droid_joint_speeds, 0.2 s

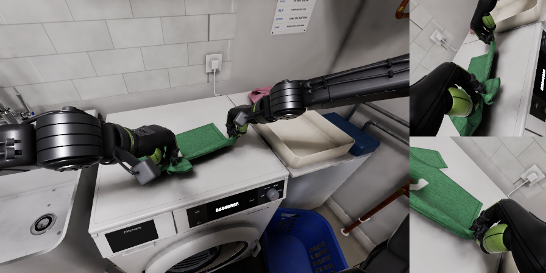R joints -32 128 23 124 65 -33 67, 473 -249 940, 9 2 -100, 97 21 9, 0, tips 13 49 121, 23 55 125, 3 58 125, -13 50 122, -28 52 109. L joints 101 34 -88 127 66 -61 55, 390 -26 985, 11 -12 -99, -66 74 -16, 0, tips 13 -50 120, 24 -56 125, 4 -57 126, -13 -50 122, -28 -52 109. Torso joints 341. Base. Head -18 42. Camera 103 -27 1317, 71 -23 -67, -31 -95 0

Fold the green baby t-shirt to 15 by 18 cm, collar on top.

[0.46, -0.14, -0.16, 0.16, 0.31, -0.01, -0.33, 1.00, 0.000, 0.000, 0.000, 0.000, 0.000, 0.000, 0.000, 0.000, 0.000, 0.000, 0.000, 0.000, 0.000, 0.000, 0.000, 0.20, 0.09, 0.13, 0.12, 0.09, 0.01, 0.09, 1.00, 0.000, 0.000, 0.000, 0.000, 0.000, 0.000, 0.000, 0.000, 0.000, 0.000, 0.000, 0.000, 0.000, 0.000, 0.000, -0.002, 0.000, 0.000, 0.00, 0.00, 0.00]
